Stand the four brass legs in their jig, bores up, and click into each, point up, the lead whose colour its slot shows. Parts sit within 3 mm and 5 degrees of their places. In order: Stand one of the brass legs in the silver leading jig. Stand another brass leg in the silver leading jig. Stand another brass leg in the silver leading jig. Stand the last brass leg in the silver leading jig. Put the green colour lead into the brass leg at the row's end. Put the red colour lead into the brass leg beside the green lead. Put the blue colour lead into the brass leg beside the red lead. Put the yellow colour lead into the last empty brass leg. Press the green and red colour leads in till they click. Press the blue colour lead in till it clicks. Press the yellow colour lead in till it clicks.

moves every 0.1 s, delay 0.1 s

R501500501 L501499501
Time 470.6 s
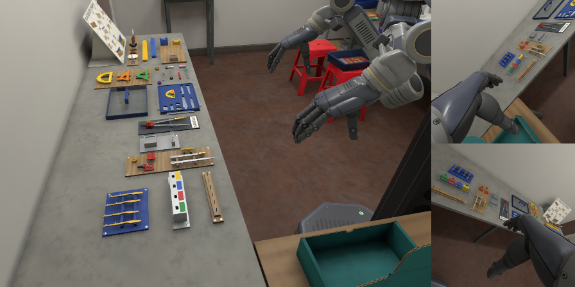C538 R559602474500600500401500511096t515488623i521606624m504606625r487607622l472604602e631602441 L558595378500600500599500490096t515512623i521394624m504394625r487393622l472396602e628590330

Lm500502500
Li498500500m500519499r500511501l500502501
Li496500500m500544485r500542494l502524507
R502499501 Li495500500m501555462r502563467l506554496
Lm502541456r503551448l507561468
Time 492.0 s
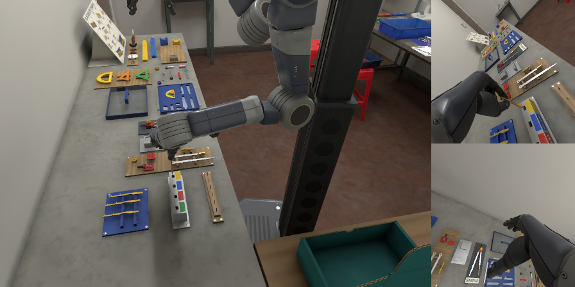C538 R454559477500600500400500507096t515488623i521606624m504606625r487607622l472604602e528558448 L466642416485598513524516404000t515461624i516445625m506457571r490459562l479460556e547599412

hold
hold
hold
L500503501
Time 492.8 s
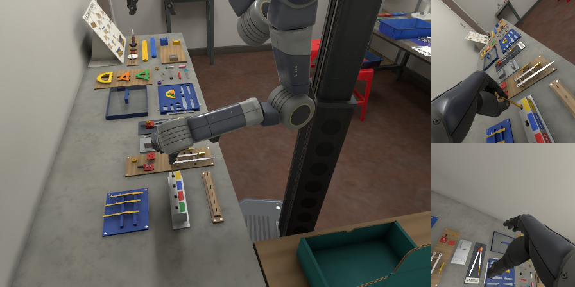C538 R454559477500600500400500507096t515488623i521606624m504606625r487607622l472604602e528558448 L467647416485598513524516404000t515461624i516445625m506457571r490459562l479460556e547599412

L501509500
L500504501
hold
hold
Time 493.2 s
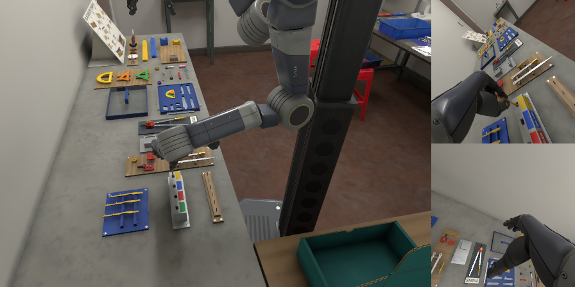C538 R454559477500600500400500507096t515488623i521606624m504606625r487607622l472604602e528558448 L466651416486598512523515404000t515461624i516445625m506457571r490459562l479460556e546599411

hold
Lt500499500i500501500
Lt500499500i500501500
Lt500502500i500499500
Lt500503500i500497500
Lt500504500i499496500
Li499496500
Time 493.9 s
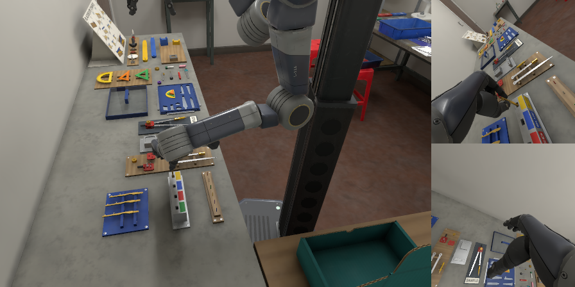C538 R454559477500600500400500507096t515488623i521606624m504606625r487607622l472604602e528558448 L466651416486598512523515404000t515463624i516443626m506457571r490459562l479460556e546599411

Lt500503500i499497500m500500502r500500502l500500502
Li500498500
Lm500500502r500500502
Li500499500m500500502r500500502l500501501
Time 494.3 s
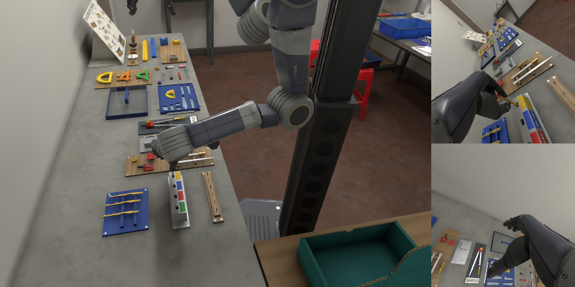C538 R454559477500600500400500507096t515488623i521606624m504606625r487607622l472604602e528558448 L466651416486598512523515404003t515467624i516440626m506457572r490459564l479460558e546599411

L500498500
L497495500r500501501l500501501
L492492498500497500500
L487490496500492499500
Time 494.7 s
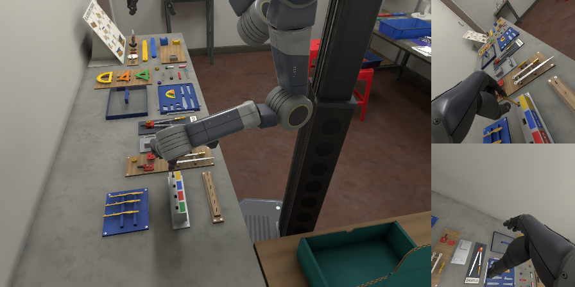C538 R454559477500600500400500507096t515488623i521606624m504606625r487607622l472604602e528558448 L465650416486598512524515404004t515467624i516439626m506457574r490460566l478461559e545599411

L483492493500483498500
L481497490500472496500
L480501488500464495500
L480502487500460495500
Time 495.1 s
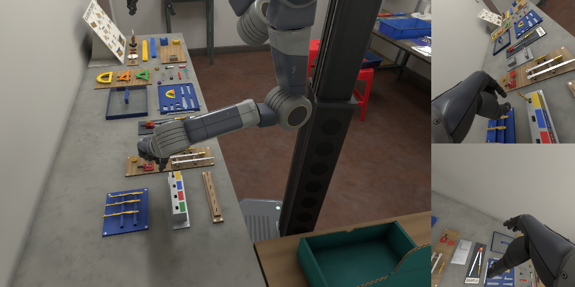C538 R454559477500600500400500507096t515488623i521606624m504606625r487607622l472604602e528558448 L457648411487599508554514417004t515467624i516439626m506457574r490460566l478461559e545599411

L480503486500459495500
L480504486500458495500
L479503487499459495500
L480503487499461495500
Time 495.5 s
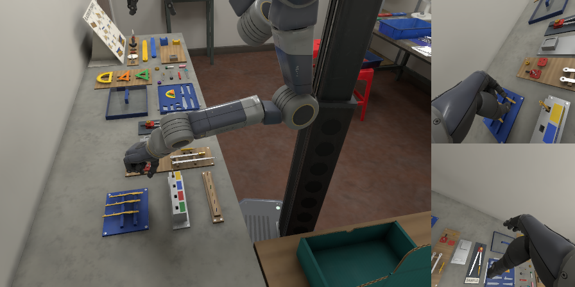C538 R454559477500600500400500507096t515488623i521606624m504606625r487607622l472604602e528558448 L448650405493600502593507464004t515467624i516439626m506457574r490460566l478461559e549598412

L481503487500462496500
L482503487501461498500
L484504487502460500500
L487505487503459503500
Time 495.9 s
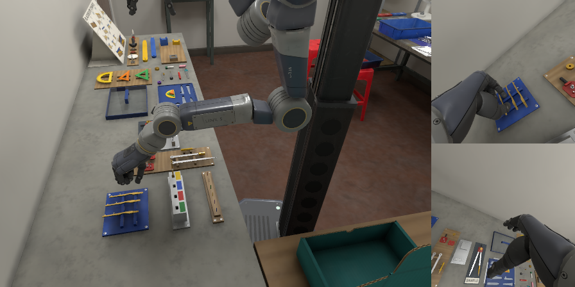C538 R454559477500600500400500507096t515488623i521606624m504606625r487607622l472604602e528558448 L440652398498600501598502521004t515467624i516439626m506457574r490460566l478461559e545599410

L489505487504458505500
L490505487504458506500
L490505487504458507500
L490506487504458507500
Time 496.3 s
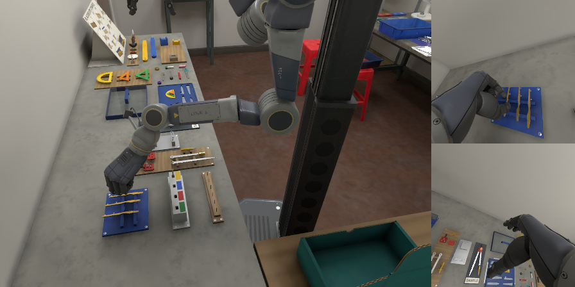C538 R454559477500600500400500507096t515488623i521606624m504606625r487607622l472604602e528558448 L434654393490599503567505574004t515467624i516439626m506457574r490460566l478461559e538600408

L489506488504458507500
L489505488504458507500e459494496
L490507488504461506500
L491511489503467505500
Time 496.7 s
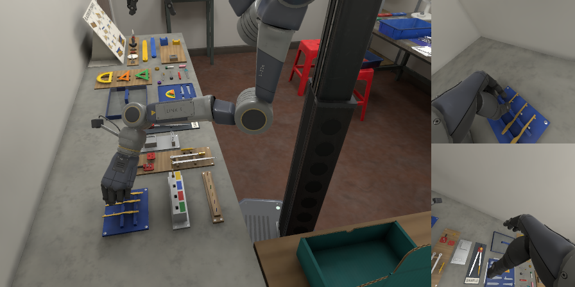C538 R454559477500600500400500507096t515488623i521606624m504606625r487607622l472604602e528558448 L429657387478598499511503599004t515467624i516439626m506457574r490460566l478461559e524598406

L492514494502476504500
L494513497501487502500
L497510499501495501500
L500505500
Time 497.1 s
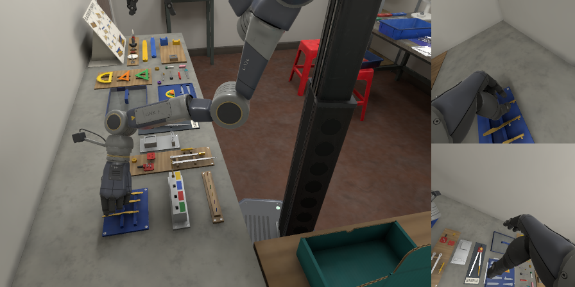C538 R454559477500600500400500507096t515488623i521606624m504606625r487607622l472604602e528558448 L425663384475597494481501598004t515467624i516439626m506457574r490460566l478461559e510594407

hold
hold
hold
L501502501
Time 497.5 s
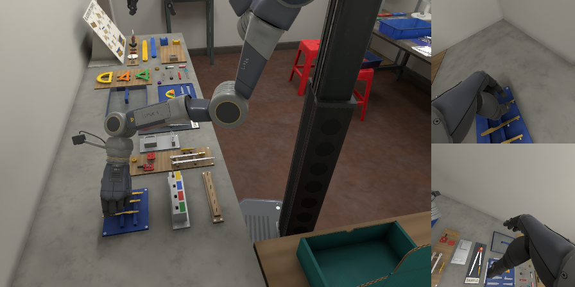C538 R454559477500600500400500507096t515488623i521606624m504606625r487607622l472604602e528558448 L425664384474597495480500598004t515467624i516439626m506457574r490460566l478461559e509594407

L501505501
L501508500
L501510500
L501509501
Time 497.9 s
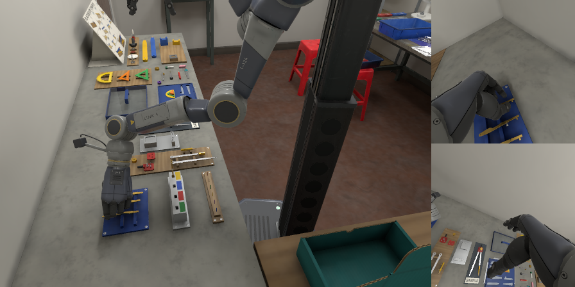C538 R454559477500600500400500507096t515488623i521606624m504606625r487607622l472604602e528558448 L425667383475597495480500598004t515467624i516439626m506457574r490460566l478461559e508594407

L501505501
L501502501
hold
hold
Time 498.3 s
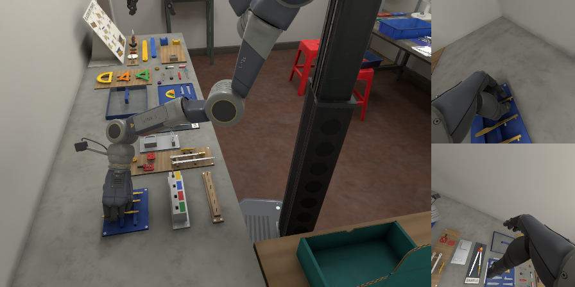C538 R454559477500600500400500507096t515488623i521606624m504606625r487607622l472604602e528558448 L425670383474597495480500598004t515467624i516439626m506457574r490460566l478461559e507593407

Lt500497500i500504500
Lt500496500i500505500
Lt500496500i501506500
Lt500496500i501506500
Lt500496500i501506499
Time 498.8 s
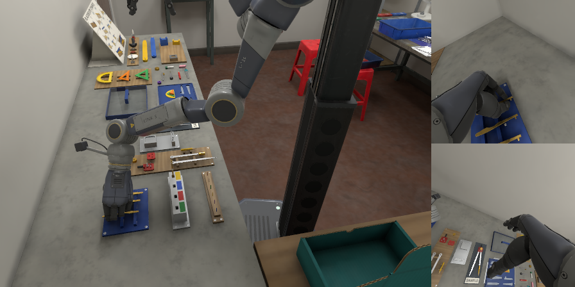C538 R454559477500600500400500507096t515488623i521606624m504606625r487607622l472604602e528558448 L425670383474597495480500598000t515463624i516444626m506457574r490460566l478461559e507593407

Lt500496500
Lt500498499m500500499
Lm500500498r500500498l501499498
L501499501500500501500m500500497
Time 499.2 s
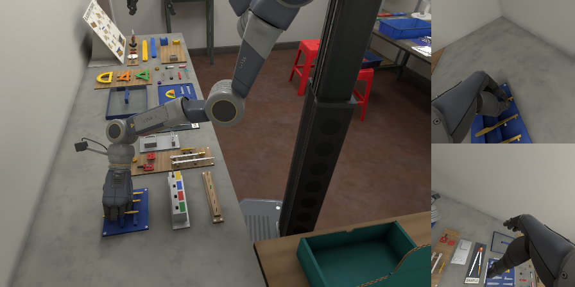C538 R454559477500600500400500507096t515488623i521606624m504606625r487607622l472604602e528558448 L425670383474597495480500598000t515463625i517447626m506456574r490460566l478461559e507593407

L502497501498500507500r500499498
L502494500497500514500
L500492500497500518500
L496491500496500519500
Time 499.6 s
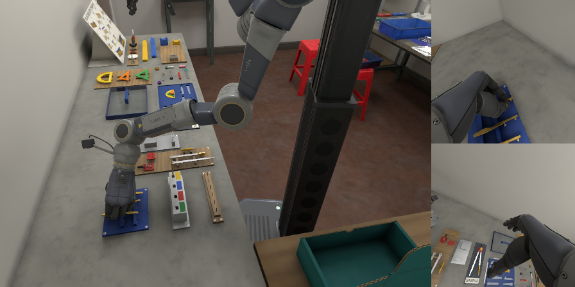C538 R454559477500600500400500507096t515488623i521606624m504606625r487607622l472604602e528558448 L425668383462592492480500598000t515463624i517447626m506456571r490459564l479460557e512595407

L495491500496500519500
L496491500497500518500
L500492501498500513500
L505493502498500507500
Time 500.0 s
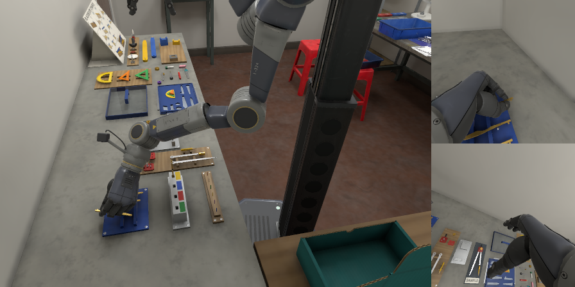C538 R454559477500600500400500507096t515488623i521606624m504606625r487607622l472604602e528558448 L422664383439578488480500598000t515463624i517447626m506457571r490459564l479460557e519597406

L509492502
L511489502500500500500
L513486502501500495500
L514482503502500489500
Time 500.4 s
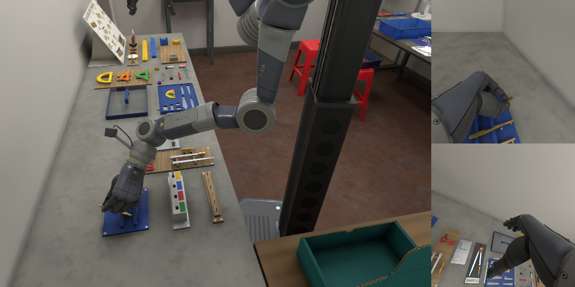C538 R454559477500600500400500507096t515488623i521606624m504606625r487607622l472604602e528558448 L425660384437576487481500598000t515463624i517447626m506457571r490459564l479460557e525599406

L515481504502500486500
L517483504503500484500
L519486504503500484500
L520488505503500484500
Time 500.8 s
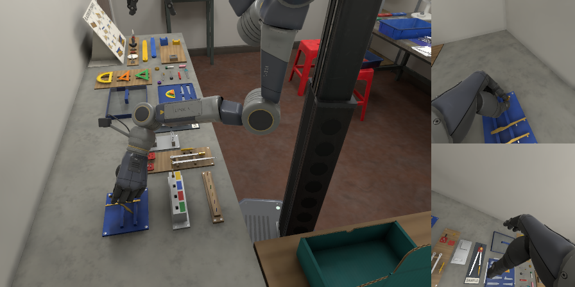C538 R454559477500600500400500507096t515488623i521606624m504606625r487607622l472604602e528558448 L433653385455589491481500598000t515463624i517447626m506457571r490459564l479460557e528599407

L522492505503500484500t501497499i500502499m500500499r500500499l500500499
L521495505503500484500
L519499505503500484500
L517501504503500484500
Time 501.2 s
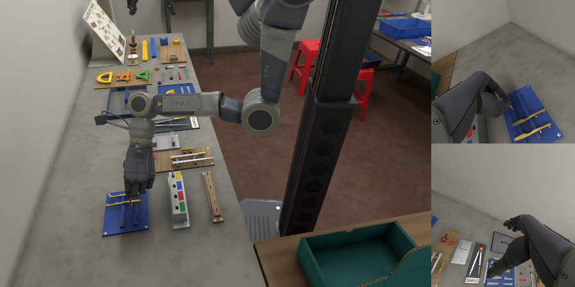C538 R454559477500600500400500507096t515488623i521606624m504606625r487607622l472604602e528558448 L443651387477597496481500598000t515463624i516447625m506456570r490459563l479460557e528599407

L513503503503500484500
L509501502503500486500
L506493501501500492500
L504485501
